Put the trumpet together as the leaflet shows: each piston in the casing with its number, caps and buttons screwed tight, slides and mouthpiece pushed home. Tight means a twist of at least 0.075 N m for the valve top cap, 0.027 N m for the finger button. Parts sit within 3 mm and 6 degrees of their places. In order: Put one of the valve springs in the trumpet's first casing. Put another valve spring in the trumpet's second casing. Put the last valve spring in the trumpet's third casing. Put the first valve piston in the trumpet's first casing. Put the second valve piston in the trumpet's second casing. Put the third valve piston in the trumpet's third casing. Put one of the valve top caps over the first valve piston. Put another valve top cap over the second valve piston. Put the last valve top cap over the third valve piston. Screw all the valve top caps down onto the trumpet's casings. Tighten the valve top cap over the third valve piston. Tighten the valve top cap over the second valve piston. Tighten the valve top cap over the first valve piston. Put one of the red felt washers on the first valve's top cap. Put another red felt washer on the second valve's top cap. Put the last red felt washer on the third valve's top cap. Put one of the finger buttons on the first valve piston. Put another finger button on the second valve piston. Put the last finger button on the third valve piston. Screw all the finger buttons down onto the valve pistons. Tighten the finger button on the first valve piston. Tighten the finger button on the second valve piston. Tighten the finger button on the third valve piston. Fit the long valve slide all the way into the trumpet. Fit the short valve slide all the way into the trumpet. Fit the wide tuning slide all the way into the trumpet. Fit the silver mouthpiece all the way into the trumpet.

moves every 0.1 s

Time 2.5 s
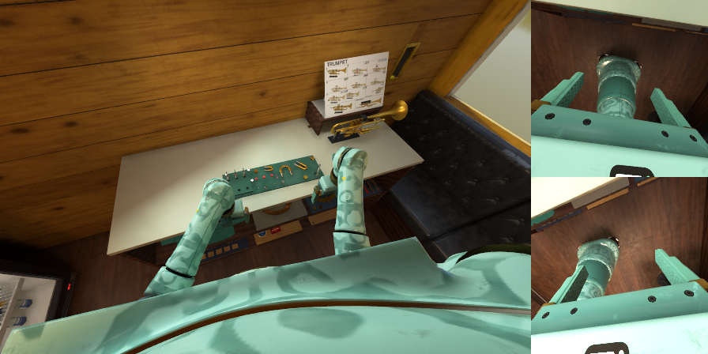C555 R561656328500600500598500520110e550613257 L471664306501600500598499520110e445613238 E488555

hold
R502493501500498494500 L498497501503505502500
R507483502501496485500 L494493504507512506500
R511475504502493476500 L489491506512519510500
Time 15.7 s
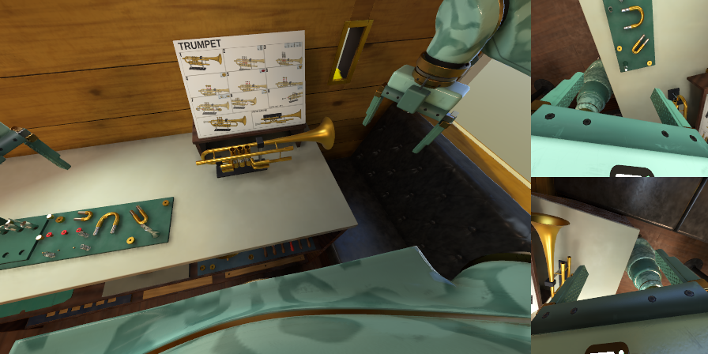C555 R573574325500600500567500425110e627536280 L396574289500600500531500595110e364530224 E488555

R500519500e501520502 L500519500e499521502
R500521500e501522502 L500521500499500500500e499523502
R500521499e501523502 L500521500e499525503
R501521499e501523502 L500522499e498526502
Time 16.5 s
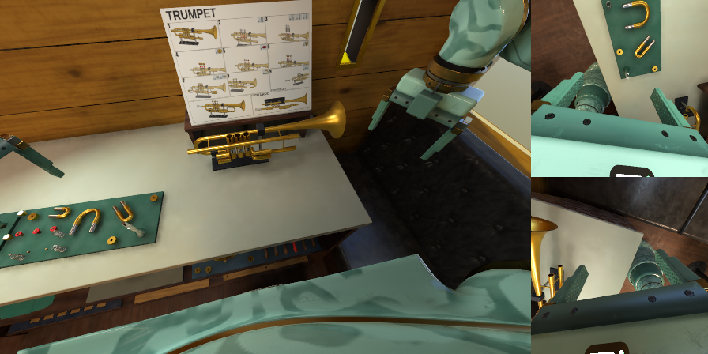C555 R574573319500600500567500425110e629537276 L397574283500600499531501595110e364532220 E488555

R500514499e500519503 L501514499e499522502
R500510499e500514502 L500511499e499516501
R500507499e500509501 L500507499e499510500
R500504499 L500503499501500500500e501506500
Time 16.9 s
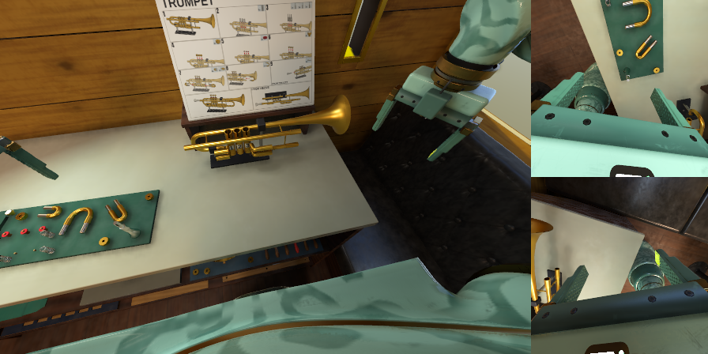C555 R574571317500600500567500425110e630537275 L398572281500600499531501595110e364533218 E488555

hold
hold
hold
E503499
E521494
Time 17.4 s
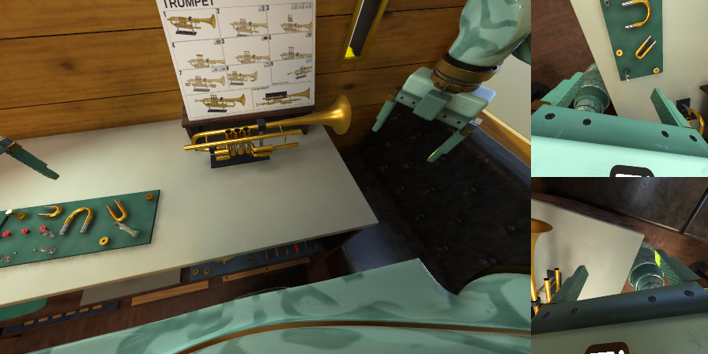C555 R575572316500600500566500425110e630537274 L398572281500600500532500595110e364534219 E489555

E551486
E579478
E592474
E583477
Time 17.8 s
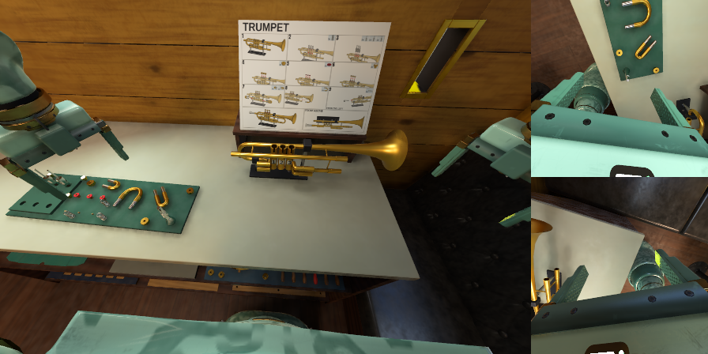C550 R599574288500600500539500408110e638539230 L420574309500600500560500580110e368536261 E507550

E555485
hold
hold
hold
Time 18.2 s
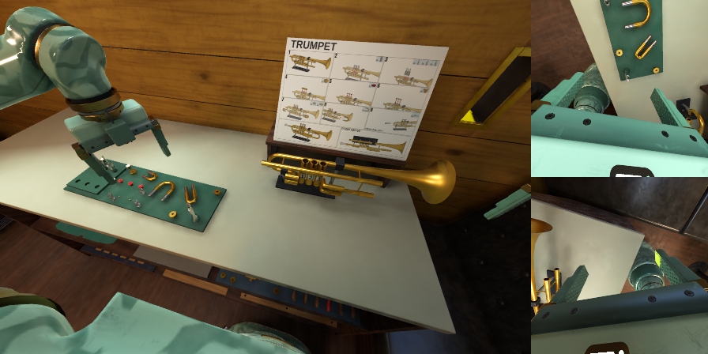C548 R607575273500600500526500404110e637540211 L433575319500600500571500571110e374537279 E515548

hold
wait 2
L491511502500499500460
L481523506500499500460
L473532508500499500460
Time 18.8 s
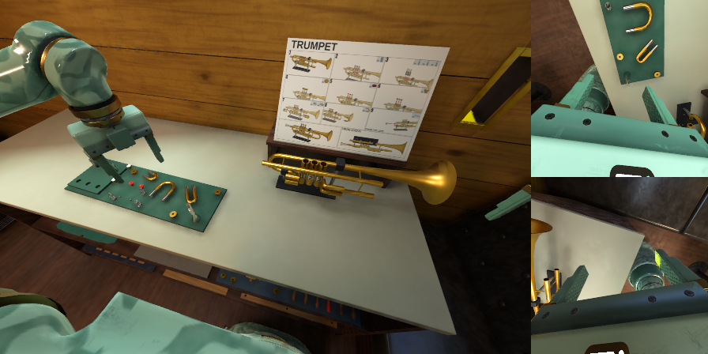C548 R607575273500600500526500403110e637540210 L429580321500600500570500571070e373538276 E515548

L468536509500499500460
L467537509500499501460
L467538509501499501486
L467539509
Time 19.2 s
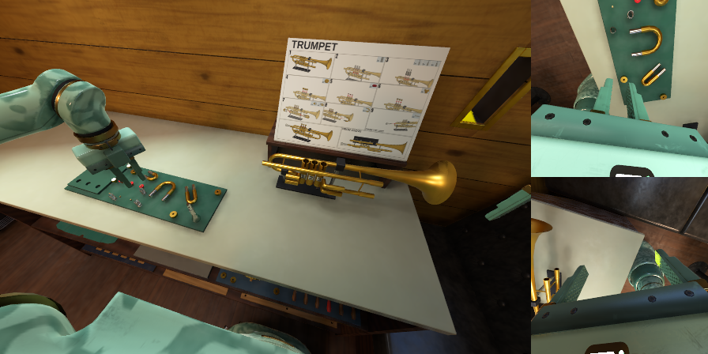C548 R607575273500600500526500403110e637540210 L416596325500600499569501572023e369540269 E515548

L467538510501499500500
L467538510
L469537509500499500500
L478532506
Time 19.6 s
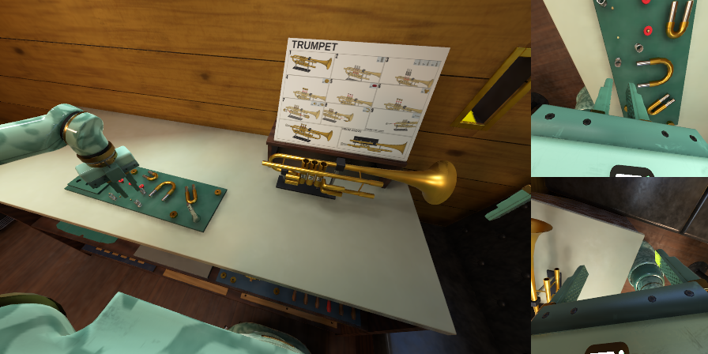C548 R607575273500600500526500403110e637540210 L402613329500600499568501573023e369542267 E515548

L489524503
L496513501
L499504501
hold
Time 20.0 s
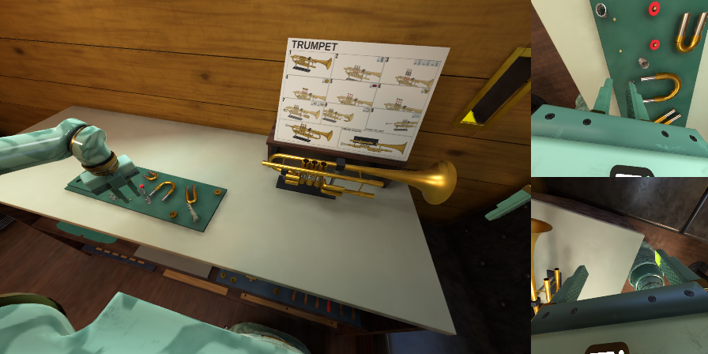C548 R607575273500600500526500403110e637540210 L399620330500600499568500574023e369542268 E515548

hold
hold
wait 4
L509494503500496500500
L517491507500493500500
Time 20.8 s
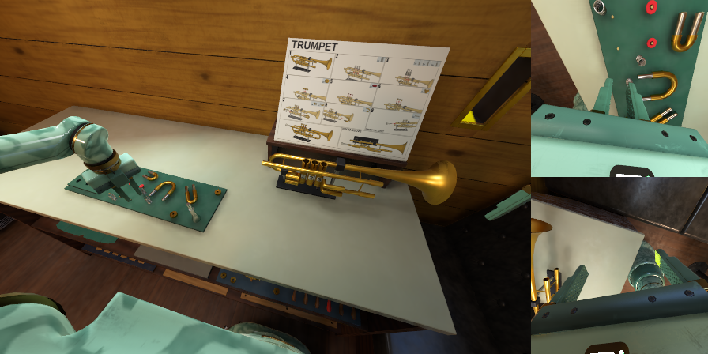C548 R607575273500600500526500403110e638540210 L401618332500600500565500576023e369543268 E515548

L516497508500494501500
L511506505500496501500
L505506502500498500500
hold
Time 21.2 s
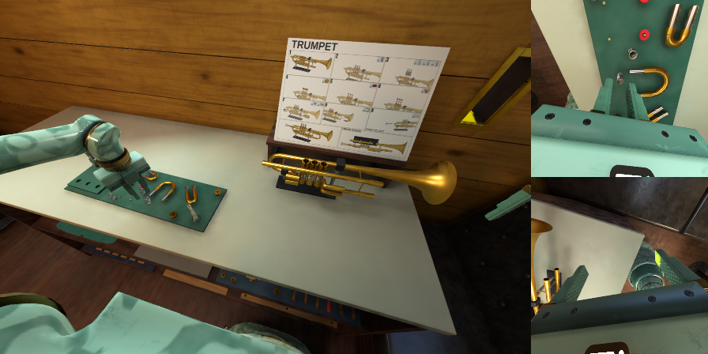C548 R607575273500600500526500403110e637540210 L405619333499600499561501579023e371544272 E515548

L500500500
hold
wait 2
L500506499
L500512499
